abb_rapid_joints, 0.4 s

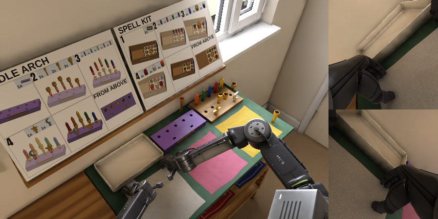R joints 97 24 -122 90 54 -50 88, 606 -86 12, 1 0 -100, 100 1 1, 40, tips 13 13 104, 18 66 105, 3 66 105, -10 66 102, -23 68 92. L joints 89 29 -110 91 50 -57 81, 605 93 14, 0 0 -100, -100 0 0, 40, tips 13 -14 105, 18 -66 105, 4 -66 105, -10 -66 102, -23 -68 92. Torso joints 647. Base. Camera 112 346 1091, 53 -45 -72, -64 -77 0
T_ROB_R: MoveAbsJ [97.3,23.7,-122.5,89.7,53.5,-50.2,87.6], vmax, fine, tool0;
T_ROB_R: g_MoveTo 40.1;
T_ROB_R: Set_thumb [12.7,13.0,104.1];
T_ROB_R: Set_index [17.5,65.9,105.2];
T_ROB_R: Set_middle [3.5,65.7,104.9];
T_ROB_R: Set_ring [-10.2,66.2,102.2];
T_ROB_R: Set_little [-23.4,68.0,91.9];
T_ROB_L: MoveAbsJ [89.5,28.6,-110.4,90.5,49.7,-56.9,80.9], vmax, fine, tool0;
T_ROB_L: g_MoveTo 39.7;
T_ROB_L: Set_thumb [12.7,-13.5,104.7];
T_ROB_L: Set_index [17.5,-65.9,105.2];
T_ROB_L: Set_middle [3.6,-65.7,105.1];
T_ROB_L: Set_ring [-10.3,-66.4,102.1];
T_ROB_L: Set_little [-23.4,-67.8,92.0];
Set_torso [647.4];
Set_base [0.0,0.0,0.0];

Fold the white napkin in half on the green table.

T_ROB_R: MoveAbsJ [96.8,23.5,-122.6,89.1,53.7,-50.0,87.4], vmax, fine, tool0;
T_ROB_R: g_MoveTo 40.5;
T_ROB_R: Set_thumb [12.6,13.0,105.1];
T_ROB_R: Set_middle [3.5,66.3,105.0];
T_ROB_R: Set_ring [-10.3,66.5,102.2];
T_ROB_R: Set_little [-23.3,67.8,91.9];
T_ROB_L: MoveAbsJ [89.1,28.1,-110.5,89.6,50.0,-56.8,80.4], vmax, fine, tool0;
T_ROB_L: g_MoveTo 39.8;
T_ROB_L: Set_thumb [12.8,-13.2,104.8];
T_ROB_L: Set_index [17.5,-65.8,105.9];
T_ROB_L: Set_middle [3.6,-65.7,105.8];
T_ROB_L: Set_ring [-10.3,-66.8,102.1];
Set_base [0.0,0.1,0.0];
